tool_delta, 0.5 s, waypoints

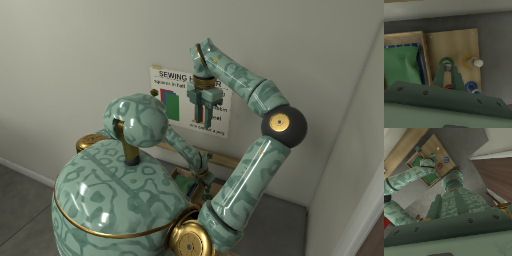R 38 395 665, 0 100 0, 63 0 -77, 30. L 75 851 837, 23 94 25, 71 1 -70, 17. Base. Camera 1749, 0 53 85, 100 -1 0

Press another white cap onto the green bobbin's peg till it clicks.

R500500500 L498500505501500500492 B500500500
